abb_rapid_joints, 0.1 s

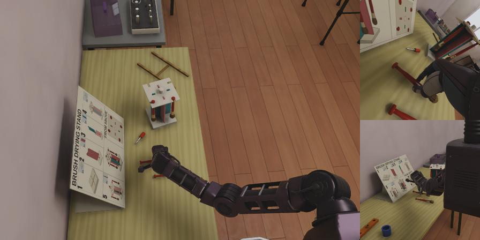R joints 39 9 42 56 -50 -68 54, 498 -483 36, -3 -1 -100, 5 -100 1, 2, tips 13 28 104, 14 48 105, 5 37 58, -8 34 52, -17 33 47. Torso joints 750. Base. Camera 524 81 1240, -10 -53 -84, -99 10 5
MoveAbsJ [38.6,8.6,41.9,55.8,-49.6,-67.8,53.7], vmax, fine, tool0;
g_MoveTo 2.1;
Set_thumb [12.8,28.1,103.9];
Set_index [13.7,48.5,105.0];
Set_middle [5.5,37.1,58.3];
Set_ring [-8.1,33.8,52.2];
Set_little [-17.3,33.0,47.3];
Set_torso [750.1];
Set_base [0.0,0.0,0.0];

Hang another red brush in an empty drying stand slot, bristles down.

MoveAbsJ [39.1,7.7,41.8,60.7,-49.2,-71.3,50.2], vmax, fine, tool0;
g_MoveTo 0.0;
Set_thumb [13.8,39.3,100.3];
Set_index [15.3,37.6,101.0];
Set_middle [5.5,37.1,55.3];
Set_ring [-8.2,33.8,51.0];
Set_little [-17.3,33.0,45.3];
